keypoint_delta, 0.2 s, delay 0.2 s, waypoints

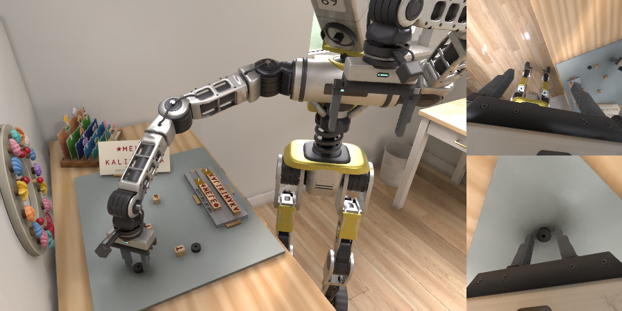R -252 729 594, 0 100 0, -96 0 29, 42. L 248 291 552, 0 100 0, -99 0 16, 110. Base. Camera 766, 0 54 84, 100 0 0

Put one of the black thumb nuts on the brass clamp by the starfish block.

R500509501458499512540499487 L500500500 B500500500
